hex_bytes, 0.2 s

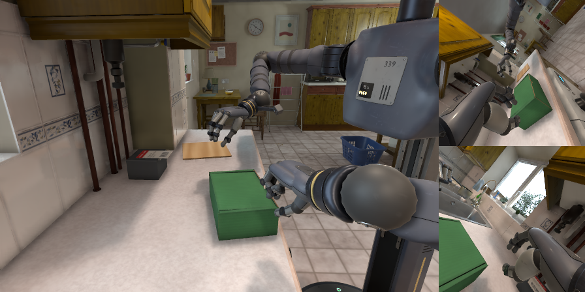R -3 230 729, -46 81 -36, -60 -59 -54, 31, tips 15 24 124, 24 69 126, 6 70 125, -10 40 66, -22 39 60. L 111 264 425, -35 84 42, 12 48 -87, 22, tips 15 -28 124, 23 -65 126, 6 -66 125, -10 -40 66, -21 -39 60. Base. Camera 1305, 0 32 95, 100 1 0

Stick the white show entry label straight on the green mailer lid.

6A17C37F577A6E2941AE8800800800800800800800800800800800800800800800800800800800800800C3C800800800800800800800800800800800800800800800800800800
